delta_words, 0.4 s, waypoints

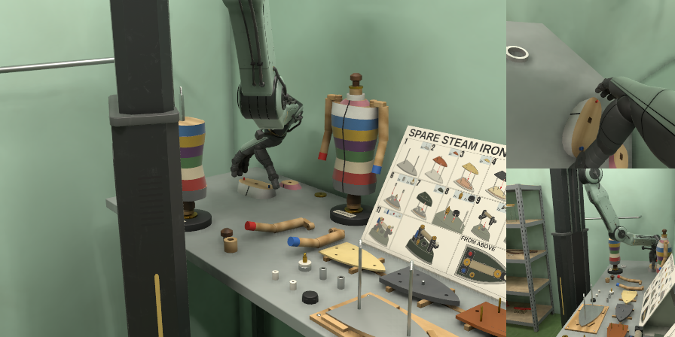R -7 562 1851, 0 100 0, -66 0 76, 115, tips 20 -33 136, 27 145 136, 5 145 137, -16 146 132. Base. Camera 598, -1 27 96, 100 2 0

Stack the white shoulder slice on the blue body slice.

R right 1 down 18 away 1 ccw 1t500500500i500501500m500500500 B500500500
